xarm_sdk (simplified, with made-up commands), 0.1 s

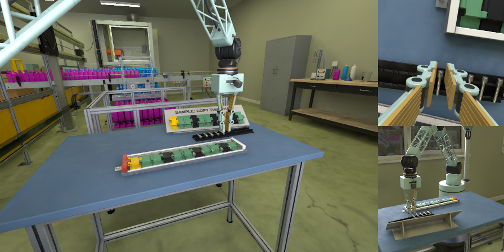R 557 -708 58, 0 0 -100, -1 100 0, 16. Camera -152 -304 324, 91 -29 -31, -31 -95 -3
arm.set_servo_cartesian([556.7, -708.3, 58.1, 180.0, 0.1, -179.5])
arm.set_gripper_position(79)

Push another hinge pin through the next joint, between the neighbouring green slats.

arm.set_servo_cartesian([557.0, -708.6, 49.5, 180.1, 0.2, -179.5])
